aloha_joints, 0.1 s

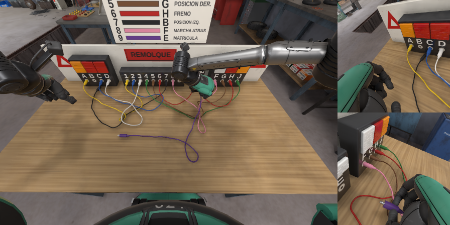R joints 106 24 -113 96 -111 101 -12, 537 -140 72, 33 0 -94, 0 -100 0, 0, tips 18 35 106, 19 56 108, 7 45 63, -10 43 56, -22 42 51. L joints 130 93 -123 136 -129 82 -79, 435 351 139, 19 -16 -97, -64 -77 0, 13, tips 17 -27 106, 18 -67 108, 6 -44 74, -10 -41 66, -22 -39 59. Torso joints 255. Base. Head 0 46. Camera 129 0 450, 61 0 -79, 0 -100 0
[2.268, 1.615, -2.144, 2.366, -2.250, 1.433, -1.378, 0.14, 0.017, -0.027, 0.106, 0.018, -0.067, 0.108, 0.006, -0.044, 0.074, -0.010, -0.041, 0.066, -0.022, -0.039, 0.059, 1.850, 0.418, -1.969, 1.669, -1.935, 1.756, -0.214, 0.00, 0.018, 0.035, 0.106, 0.019, 0.056, 0.108, 0.007, 0.045, 0.063, -0.010, 0.043, 0.056, -0.022, 0.042, 0.051, 0.255, 0.000, 0.000, 0.000, 0.000, 0.799]

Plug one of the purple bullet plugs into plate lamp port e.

[2.267, 1.617, -2.144, 2.367, -2.250, 1.433, -1.379, 0.14, 0.017, -0.027, 0.106, 0.018, -0.067, 0.108, 0.006, -0.044, 0.074, -0.010, -0.041, 0.065, -0.021, -0.039, 0.060, 1.806, 0.375, -1.990, 1.508, -1.967, 1.699, -0.277, 0.00, 0.021, 0.055, 0.094, 0.023, 0.037, 0.094, 0.007, 0.045, 0.063, -0.010, 0.043, 0.055, -0.022, 0.042, 0.051, 0.255, 0.000, 0.000, 0.000, 0.000, 0.798]
